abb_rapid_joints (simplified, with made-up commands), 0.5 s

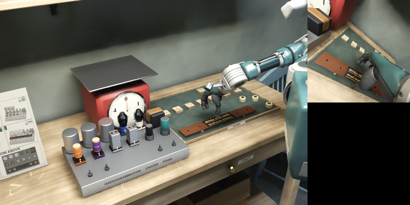R joints 89 105 -108 136 38 -72 89, 345 -420 92, 0 0 -100, 69 -72 0, 66, tips 15 7 125, 24 87 125, 6 87 125, -10 40 66, -21 39 59. Torso joints 733. Base. Camera 233 736 779, 26 -83 -49, -96 -28 -3
MoveAbsJ [88.5,105.4,-108.1,135.7,37.5,-71.9,89.1], v10, fine, tool0;
g_MoveTo 65.6;
Set_thumb [14.5,6.7,124.5];
Set_index [24.0,87.5,125.4];
Set_middle [6.0,87.1,125.5];
Set_ring [-10.2,40.4,66.0];
Set_little [-21.5,38.7,59.3];
Set_torso [733.2];
Set_base [0.0,0.0,0.0];

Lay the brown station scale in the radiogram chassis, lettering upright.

MoveAbsJ [86.6,114.6,-110.9,132.8,35.2,-60.4,81.3], v150, fine, tool0;
g_MoveTo 66.0;
Set_thumb [14.6,6.5,124.5];
Set_index [23.9,87.7,125.3];
Set_middle [6.0,87.3,125.5];
Set_ring [-10.3,40.5,65.2];
Set_little [-21.2,38.7,59.4];
Set_base [0.1,0.1,0.0];
